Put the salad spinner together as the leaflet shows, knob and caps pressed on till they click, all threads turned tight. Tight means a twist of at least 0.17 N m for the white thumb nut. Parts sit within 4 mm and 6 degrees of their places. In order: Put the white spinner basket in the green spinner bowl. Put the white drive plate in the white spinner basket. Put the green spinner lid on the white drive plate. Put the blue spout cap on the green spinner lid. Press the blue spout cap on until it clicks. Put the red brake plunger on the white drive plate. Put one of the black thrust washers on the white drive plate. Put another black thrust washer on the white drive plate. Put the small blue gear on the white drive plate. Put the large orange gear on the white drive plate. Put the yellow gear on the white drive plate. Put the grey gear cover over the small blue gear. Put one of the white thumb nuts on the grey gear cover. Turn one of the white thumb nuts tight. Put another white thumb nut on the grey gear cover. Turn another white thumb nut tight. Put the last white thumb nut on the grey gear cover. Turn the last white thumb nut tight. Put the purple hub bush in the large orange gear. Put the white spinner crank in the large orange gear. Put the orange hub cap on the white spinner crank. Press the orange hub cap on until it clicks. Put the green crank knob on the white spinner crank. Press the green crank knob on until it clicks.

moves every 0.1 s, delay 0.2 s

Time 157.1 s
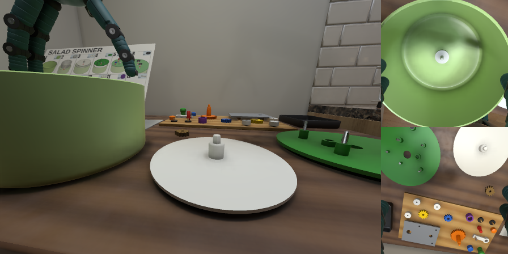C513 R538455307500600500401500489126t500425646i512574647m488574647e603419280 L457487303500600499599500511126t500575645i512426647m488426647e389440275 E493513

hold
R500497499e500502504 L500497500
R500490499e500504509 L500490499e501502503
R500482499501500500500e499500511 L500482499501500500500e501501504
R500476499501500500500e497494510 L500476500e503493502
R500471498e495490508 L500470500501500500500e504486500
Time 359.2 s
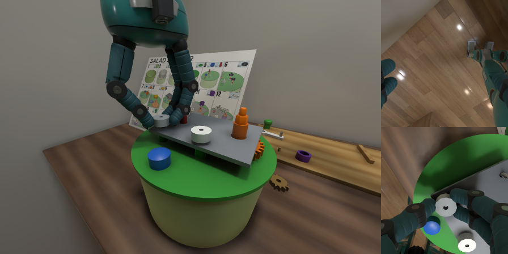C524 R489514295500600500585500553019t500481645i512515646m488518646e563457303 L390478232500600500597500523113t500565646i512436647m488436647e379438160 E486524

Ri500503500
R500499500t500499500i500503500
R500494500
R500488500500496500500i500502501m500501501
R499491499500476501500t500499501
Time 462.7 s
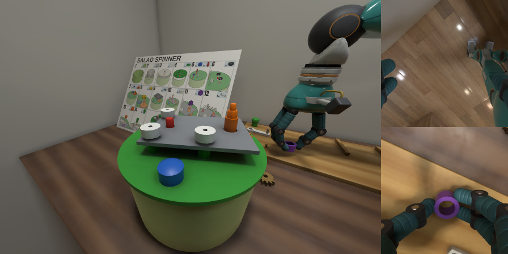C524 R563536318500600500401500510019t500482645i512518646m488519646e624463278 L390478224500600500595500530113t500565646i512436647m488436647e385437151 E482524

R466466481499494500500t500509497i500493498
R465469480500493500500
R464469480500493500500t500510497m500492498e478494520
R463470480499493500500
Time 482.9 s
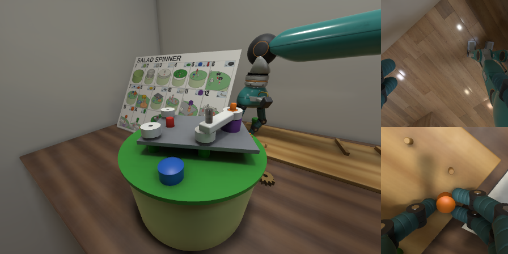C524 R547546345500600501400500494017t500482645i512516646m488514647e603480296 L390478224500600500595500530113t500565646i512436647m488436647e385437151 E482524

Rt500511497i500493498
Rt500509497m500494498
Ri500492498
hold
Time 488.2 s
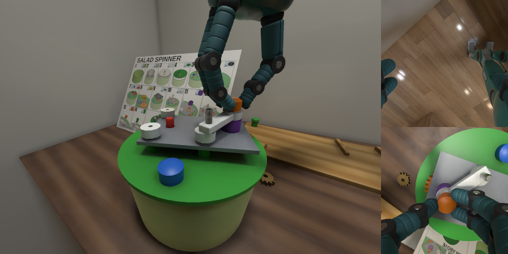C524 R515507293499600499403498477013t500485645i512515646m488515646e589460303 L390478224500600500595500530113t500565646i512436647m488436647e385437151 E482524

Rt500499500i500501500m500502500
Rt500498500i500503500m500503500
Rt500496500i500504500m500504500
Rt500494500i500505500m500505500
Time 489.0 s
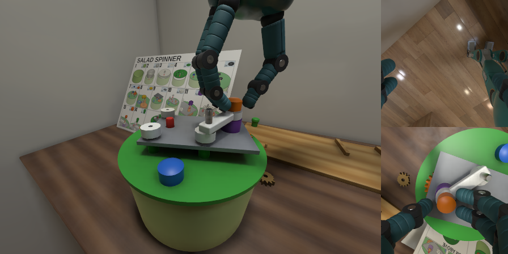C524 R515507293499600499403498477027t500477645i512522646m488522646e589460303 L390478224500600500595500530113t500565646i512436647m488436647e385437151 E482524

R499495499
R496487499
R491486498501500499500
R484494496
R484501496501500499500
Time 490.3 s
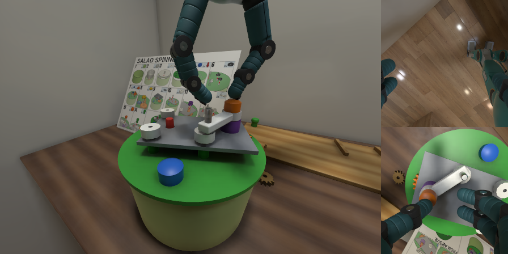C524 R509504292501600501403501477028t500477644i512522646m488522646e580458305 L390478224500600500595500530113t500565646i512436647m488436647e384437152 E482524

R500493500
hold
hold
Rt500500499
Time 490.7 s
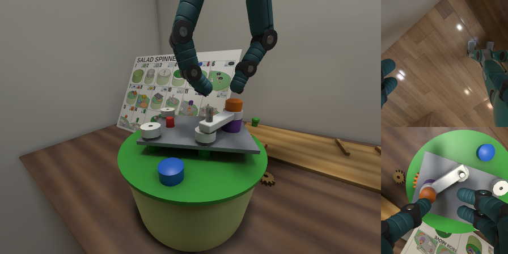C524 R509501291500600500403500477029t500476646i512522646m488522646e581457305 L390477224500600501595500530113t500565646i512436647m488436647e385437151 E482524

R507499503500502500500t500498499i500503500m500503500
R518496506500505500500
R531494510500508500500t500498500i500502500
R541492515500513500500
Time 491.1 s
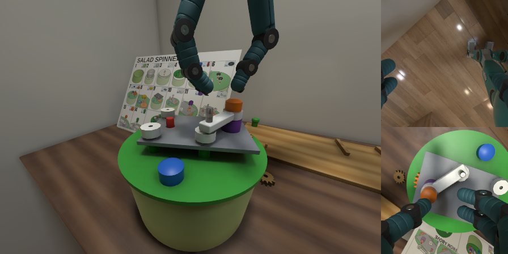C524 R513500293500600500402500481033t500475645i512524646m488524646e585456303 L390478224500600501595500530113t500565646i512436647m488436647e385437151 E482524

R545493520499517500500
R545495525499519500500
R542499530500521499500
R538503534500523499500e528495479
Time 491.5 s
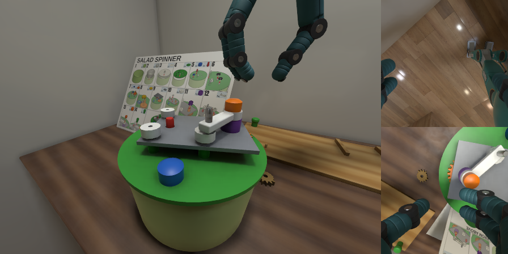C524 R532497301499600500400499504034t500474645i512525646m488525646e605454294 L390478224500600501595500530113t500565646i512436647m488436647e385437151 E482524

R532507538500524500500e519497484
R527510542500525500500
R523514545500525499500
R520517546500526499500
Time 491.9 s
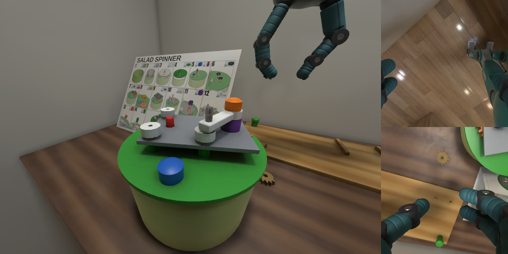C524 R547500317499600499408500540034t500474645i512525646m488525646e614454287 L390478224500600501595500530113t500565646i512436647m488436647e385438151 E482524

R517517546501526499500
R515517546501525500500
R515518546501524500500
R515519546501524500500
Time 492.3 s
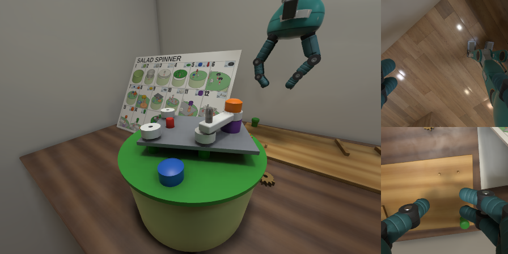C524 R556507337500600499431500572034t500474645i512525646m488525646e611458290 L390478224500600500595500530113t500565646i512436647m488436647e385437151 E482524

R515522545501523499500
R514525543501521499500
R512530539501518500500
R509537532501516500500e480515512
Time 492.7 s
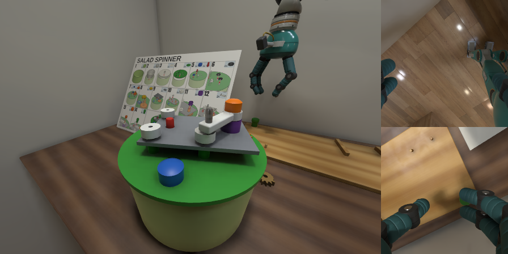C524 R563517357500600499460501592034t500474645i512525646m488525646e604464296 L390478224500600501595500530113t500565646i512436647m488436647e385437151 E482524

R506538522501513500500
R502531511501508500500
R500520503
R499508500
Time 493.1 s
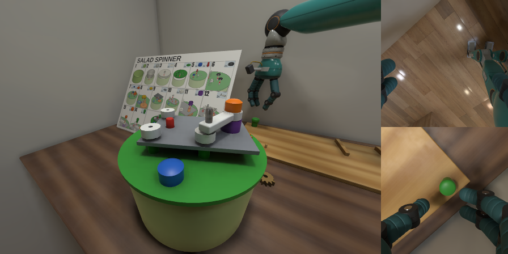C524 R567532367500600499479501598034t500474645i512525646m488525646e597470299 L390478224500600500595500530113t500565646i512436647m488436647e385437151 E482524

R499502500500500500500
hold
hold
R498507498
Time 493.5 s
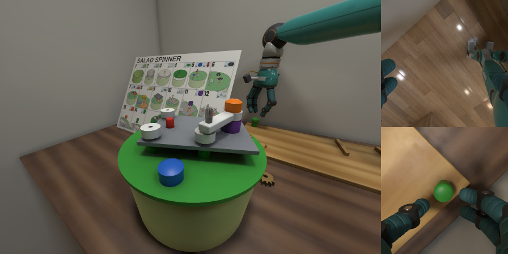C524 R567534367500600499479501598034t500474645i512525646m488525646e597472299 L390478224500600501595500530113t500565646i512436647m488436647e385437151 E482524

R498515497501500500500
R499519497
R500517499
R500510500
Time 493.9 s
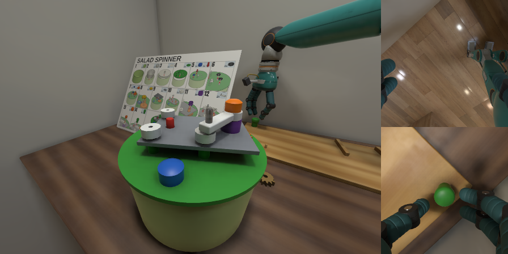C524 R566538366500600500479500598034t500474645i512525646m488525646e598474299 L390478224500600500595500530113t500565646i512436647m488436647e385437151 E482524

hold
hold
Rt500504500i500496500m500496500
R500500500t500511500i500489500m500489500
Rt500504500i500498500m500498500
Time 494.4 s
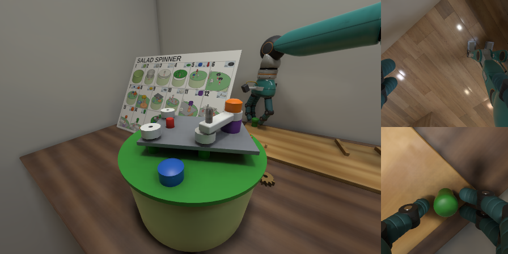C524 R566542366500600500479500598034t500474645i512525646m488525646e597475299 L390478224500600501595500530113t500565646i512436647m488436647e385438151 E482524

Rt500504499i500497499m500497499
Rt500508497i500494498m500495498
Rt500513495i500489497m500490497
hold
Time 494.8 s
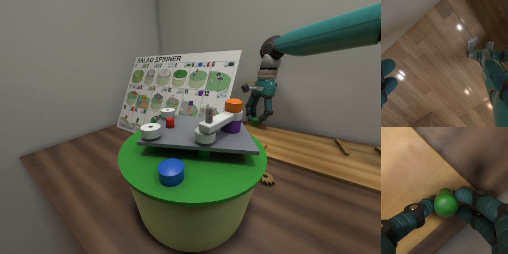C524 R566542366500600500479500598022t500480645i512520646m488520646e597475299 L390478224500600500595500530113t500565646i512436647m488436647e385437151 E482524

hold
R500488499500499500500
R499474496500497500500m500492498
R495464487500491500500
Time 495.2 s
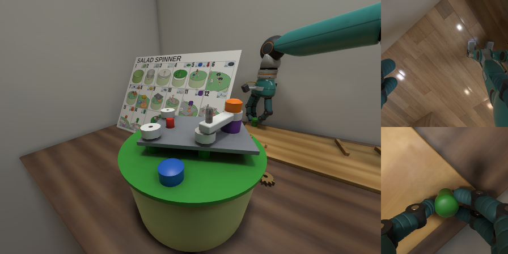C524 R566540366500600500479500598018t500482644i512518646m488518646e598474299 L390478224500600500595500530113t500565646i512436647m488436647e385437151 E482524

R492461477500486500500
R490462469500483500500e519477489
R488465465499480500500
R485468462499477500500
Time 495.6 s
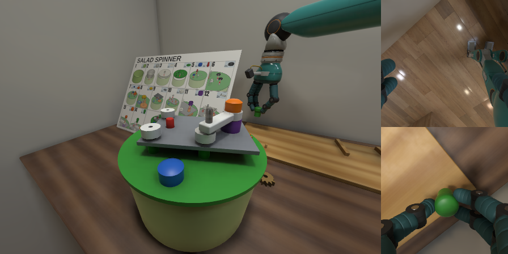C524 R564526359500600501464499593018t500482644i512518646m488518646e605466295 L390478224500600500595500530113t500565646i512436647m488436647e385437151 E482524

R482470462500476500500
R480472462500475500500
R477475461499473500500
R473478462499472500500
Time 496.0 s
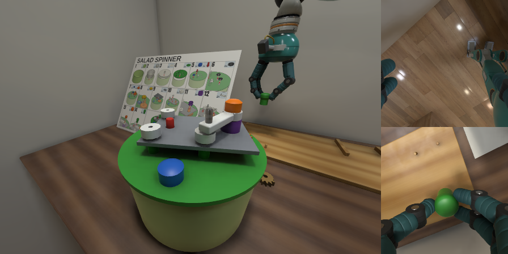C524 R555510340500600501431499572018t500482644i512518646m488518646e610459291 L390478224500600500595500530113t500565646i512436647m488436647e385438151 E482524

R470481463499472500500
R468484463499472500500
R466485464499472500500
R465487464499472500500e480494512
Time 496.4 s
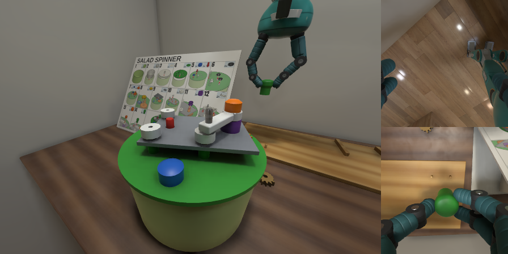C524 R542502324500600501407500537018t500482644i512518646m488518646e608457292 L390478224500600500595500530113t500565646i512436647m488436647e385438151 E482524

R464488465500473500500
R464488465500474500500
R465488465499475500500
R465489466499477500500
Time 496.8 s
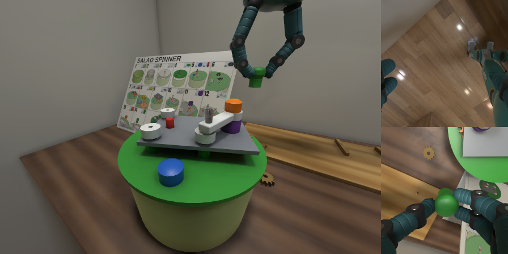C524 R528497310500600501400500501018t500482644i512518646m488518646e598454298 L390478224500600500595500530113t500565646i512436647m488436647e385438151 E482524

R464491465499479500500e464488511
R464496465500482500500e464485509
R467502468500485500500e464491508
R478512478499489500500e475502506
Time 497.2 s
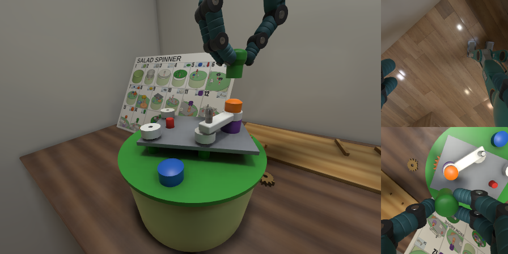C524 R512492295500600500406501467018t500482644i512518646m488518646e581450303 L390478224500600500595500530113t500565646i512436647m488436647e385438151 E482524

R490516490499494501500
R497511497500498501500
R500504499
hold
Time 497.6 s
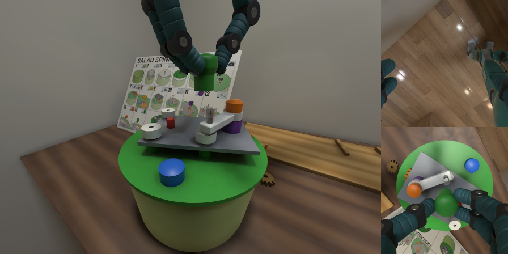C524 R504497287500600500411500454018t500482644i512518646m488518646e574452305 L390478224500600500595500530113t500565646i512436647m488436647e385438151 E482524

hold
R503503493
R506506487
R505505490
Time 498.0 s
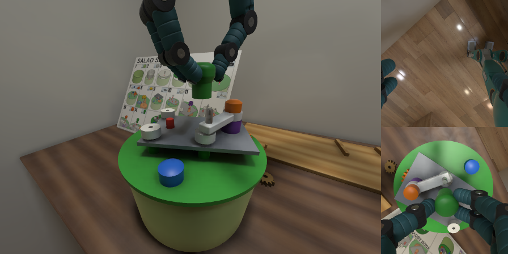C524 R504498286500600500411500454018t500482644i512518646m488518646e575452305 L390478224500600500595500530113t500565646i512436647m488436647e385438151 E482524

R502504497
R500504500
R500504500t500510497i500490497m500491497
R500505500
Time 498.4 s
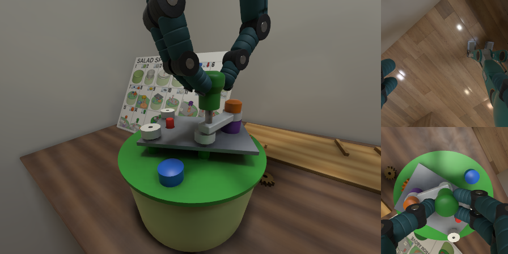C524 R505500283500600501411500454018t500482644i512518646m488518646e575453305 L390478224500600500595500530113t500565646i512436647m488436647e385438151 E482524

R500506500
R500506500
R500506500
hold
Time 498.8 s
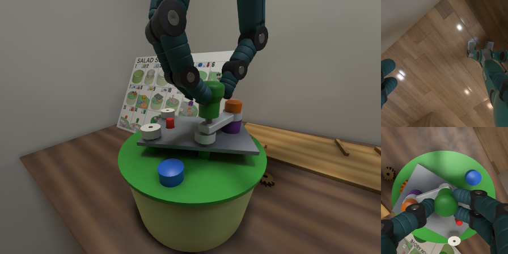C524 R505503283500600500411500454018t500482645i512517646m488517646e575454305 L390478224500600500595500530113t500565646i512436647m488436647e385438151 E482524

R500501500
hold
hold
Rt500506498i500496498m500496498
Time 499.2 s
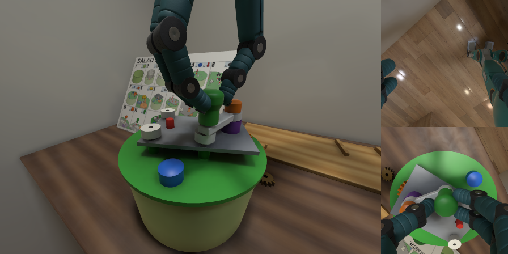C524 R505504283500600500411500454019t500482645i512518646m488517646e575455305 L390478224500600500595500530113t500565646i512436647m488436647e385438151 E482524

Rt500499500i500499500m500499500
Rt500498500i500501500m500501500
Rt500497500i500502500m500503500
Rt500497500i500504500m500504500
Rt500495500i500506500m500506500
hold
Rt500497500
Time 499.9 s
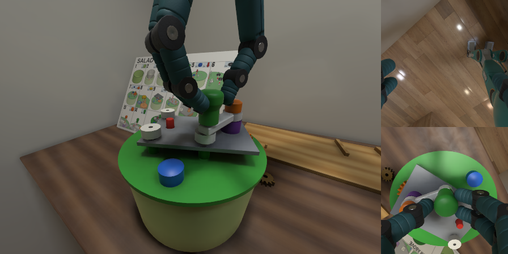C524 R505504283500600500411500454028t500477645i512522646m488522646e575455305 L390478224500600500595500530113t500565646i512436647m488436647e385438151 E482524

hold
hold
R500496500
R500488500
R496485498
